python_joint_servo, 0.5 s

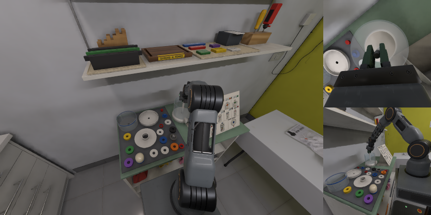R joints 26 32 92 2 22 -4, 601 -263 202, 51 -23 -83, -41 -91 1, 16. Torso joints 511. Base. Camera 19 138 745, 69 -25 -68, -33 -94 0
arm.servo_j([0.457, 0.566, 1.608, 0.041, 0.378, -0.073])
arm.gripper.move(0.016)
torso.move(0.511)
base.move(0.000, 0.000, 0.000)

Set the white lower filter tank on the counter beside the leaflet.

arm.servo_j([0.458, 0.565, 1.612, 0.045, 0.373, -0.077])
arm.gripper.move(0.008)
